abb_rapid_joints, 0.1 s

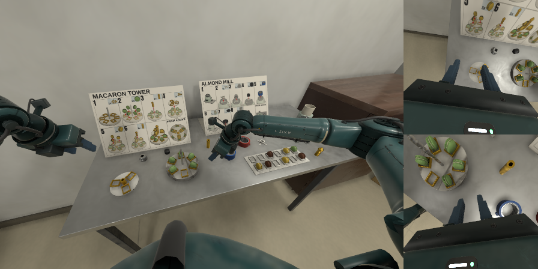R joints 80 48 -91 108 -102 60 6, 484 -126 77, 24 33 -91, 82 -57 1, 30. L joints 43 57 -24 119 -121 100 38, 478 315 193, 47 0 -88, 0 -100 0, 49. Torso joints 344. Base. Camera 114 -14 503, 76 -13 -63, -17 -99 0
T_ROB_R: MoveAbsJ [80.1,47.8,-91.0,107.8,-102.1,60.1,6.3], vmax, fine, tool0;
T_ROB_R: g_MoveTo 29.9;
T_ROB_L: MoveAbsJ [43.0,56.5,-23.8,119.1,-120.9,100.4,37.6], vmax, fine, tool0;
T_ROB_L: g_MoveTo 49.2;
Set_torso [344.5];
Set_base [0.0,0.0,0.0];

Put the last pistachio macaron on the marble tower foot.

T_ROB_R: MoveAbsJ [79.1,55.8,-90.2,109.3,-102.5,59.3,6.7], vmax, fine, tool0;
T_ROB_L: MoveAbsJ [43.0,56.5,-23.9,119.1,-121.0,100.5,37.7], vmax, fine, tool0;
